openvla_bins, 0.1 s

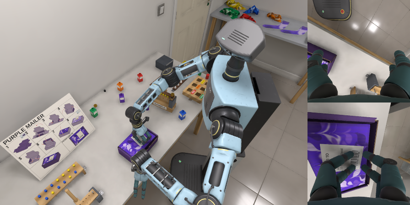R -62 229 1174, 21 77 61, 78 24 -58, 19, tips 19 -18 129, 19 16 128, -19 14 128, -19 -16 128. L -56 379 966, -2 66 75, -15 74 -65, 112, tips 19 83 121, 19 -83 121, -19 -83 121, -19 82 121. Base. Camera 1117, 2 -66 -75

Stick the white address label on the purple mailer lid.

128 128 128 128 128 128 83 128 126 128 128 129 128 128 129 129 128 127 128 128 128 128 128 128 128 255 128 128 128 128 128 128 128 128 128 128 128 128 128 128 128
